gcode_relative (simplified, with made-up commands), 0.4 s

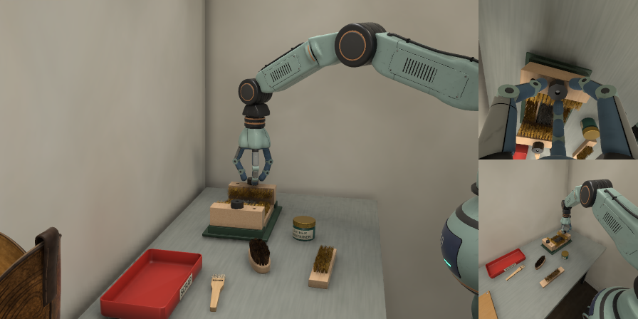R 582 -329 101, 1 0 -100, -96 28 0, 41, tips 0 -29 147, 25 14 147, -24 15 147. Base. Camera 357 1185 529, 17 -96 -24, -98 -18 1

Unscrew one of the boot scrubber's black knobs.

G91 G1 X0.8 Y0.0 Z-0.1 A0.0 B0.0 C0.3 S29.0
M100 (thumb) 0.0 7.2 0.0
M100 (index) -3.5 -2.1 0.1
M100 (middle) 5.1 -3.1 0.1
